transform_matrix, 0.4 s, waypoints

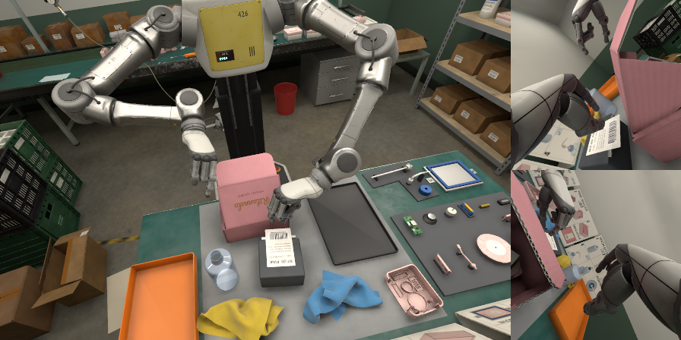R 645 -190 239, 49 -33 -81, 85 40 35, 46, tips 12 8 134, 16 94 135, 6 47 80, -11 43 71. L 733 -3 139, 26 -42 -87, -5 89 -45, 8, tips 16 -34 134, 16 -68 136, 7 -47 80, -11 -43 71. Base. Camera 1095 -90 733, -69 7 -72, 20 98 -9
right matrix: -0.211 0.848 0.486 0.645 0.855 0.401 -0.329 -0.190 -0.474 0.346 -0.810 0.239; gripper: 0.046; thumb: 0.012 0.008 0.134; index: 0.016 0.094 0.135; middle: 0.006 0.047 0.080; ring: -0.011 0.043 0.071
left matrix: -0.965 -0.048 0.257 0.733 -0.157 0.892 -0.423 -0.003 -0.209 -0.449 -0.869 0.139; gripper: 0.008; thumb: 0.016 -0.034 0.134; index: 0.016 -0.068 0.136; middle: 0.007 -0.047 0.080; ring: -0.011 -0.043 0.071
base: 0.000 0.000 0.000

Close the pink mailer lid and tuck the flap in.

right matrix: -0.091 0.931 0.353 0.665 0.939 0.199 -0.282 -0.160 -0.333 0.306 -0.892 0.251; thumb: 0.011 0.008 0.134
left matrix: -0.990 -0.108 0.087 0.722 -0.137 0.859 -0.493 -0.075 -0.021 -0.500 -0.866 0.129; gripper: 0.007; index: 0.016 -0.068 0.135; ring: -0.011 -0.043 0.070
